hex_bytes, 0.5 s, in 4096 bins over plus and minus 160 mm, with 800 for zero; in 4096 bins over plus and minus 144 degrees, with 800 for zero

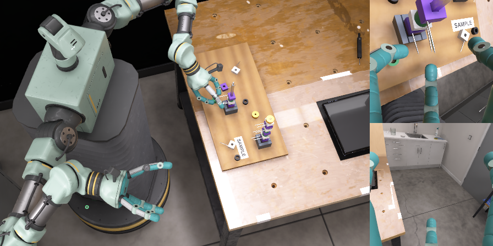R -88 1186 335, 98 7 -20, -21 34 -91, 142, tips 0 -82 147, 71 41 147, -71 41 147. L 71 1643 840, 50 76 -42, 41 -63 -66, 59, tips 0 62 147, 37 -22 146, -7 -4 147. Camera 1749, -2 91 41, 100 2 0

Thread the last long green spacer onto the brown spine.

8007FA7FD8008008000008008008008008008008008008008615FE88F76E7B18A6968800800800800800800800800800
